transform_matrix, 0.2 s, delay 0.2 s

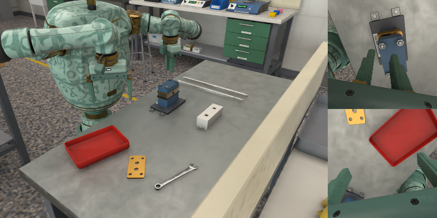R 454 -241 214, 1 0 -100, -67 -75 0, 110. L 390 158 171, 0 1 -100, 93 -38 0, 25. Base. Camera 1075 -732 629, -54 67 -51, 78 63 0
right matrix: 0.746 -0.666 0.007 0.454 -0.666 -0.746 -0.002 -0.241 0.006 -0.003 -1.000 0.214; gripper: 0.110
left matrix: 0.377 0.926 -0.003 0.390 0.926 -0.377 0.005 0.158 0.004 -0.005 -1.000 0.171; gripper: 0.025
base: 0.000 0.000 0.000

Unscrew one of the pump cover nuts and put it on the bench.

left matrix: 0.456 0.890 -0.003 0.389 0.890 -0.456 0.005 0.157 0.003 -0.005 -1.000 0.169
